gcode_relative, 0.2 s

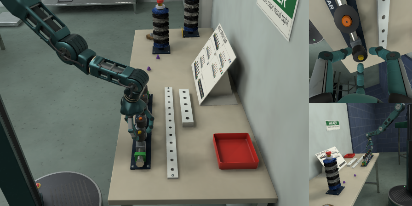R 424 -350 116, 8 -23 -97, 34 -91 24, 49, tips 0 -33 152, 29 17 152, -29 17 152. Base. Camera 143 -1209 895, 31 75 -58, 92 -40 -3

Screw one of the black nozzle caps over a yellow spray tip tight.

G91 G1 X-0.3 Y-0.4 Z-2.3 A0.0 B0.1 C22.6 S49.6
